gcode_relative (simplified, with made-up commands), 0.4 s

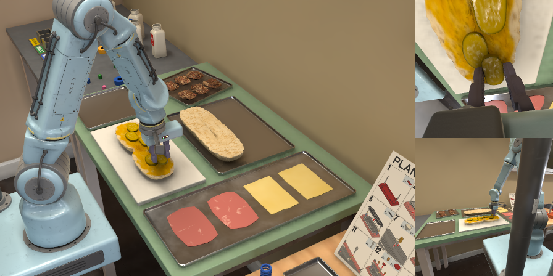R 361 47 943, 0 1 -100, 100 -1 0, 26. Base. Camera -65 -1098 1787, 38 75 -55, 88 -48 -4

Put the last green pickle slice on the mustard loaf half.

G91 G1 X-0.8 Y-17.4 Z-15.5 A0.2 B0.0 C0.0 S39.2
